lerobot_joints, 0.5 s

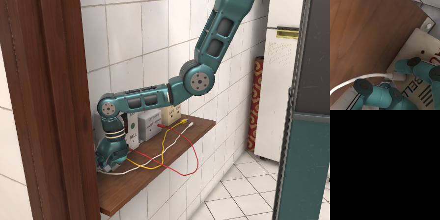R joints -24 16 65 6 -89 37, 483 139 42, 49 -12 -87, 84 -21 50, 36, tips 0 30 106, 21 12 150, -22 12 150. Torso joints 795. Base. Camera 11 959 611, 28 -89 -36, -96 -29 -1
{"j1.pos": -23.5, "j2.pos": 16.2, "j3.pos": 65.0, "j4.pos": 6.0, "j5.pos": -89.1, "j6.pos": 37.2, "grip.pos": 24, "thumb_x.pos": 0.0, "thumb_y.pos": 29.7, "thumb_z.pos": 105.7, "index_x.pos": 21.1, "index_y.pos": 12.2, "index_z.pos": 150.3, "middle_x.pos": -21.5, "middle_y.pos": 12.4, "middle_z.pos": 150.3, "t1.pos": 795.3, "forward.pos": 0.0, "left.pos": 0.0, "turn_left.pos": 0.0}

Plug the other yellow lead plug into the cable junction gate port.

{"j1.pos": -24.2, "j2.pos": 13.7, "j3.pos": 71.3, "j4.pos": 6.1, "j5.pos": -92.9, "j6.pos": 38.2, "grip.pos": 24, "thumb_x.pos": 0.0, "thumb_y.pos": 29.5, "thumb_z.pos": 106.4, "index_x.pos": 20.7, "index_y.pos": 11.5, "index_z.pos": 152.0, "middle_x.pos": -20.8, "middle_y.pos": 11.6, "middle_z.pos": 152.0, "t1.pos": 795.3, "forward.pos": 0.0, "left.pos": 0.0, "turn_left.pos": 0.0}
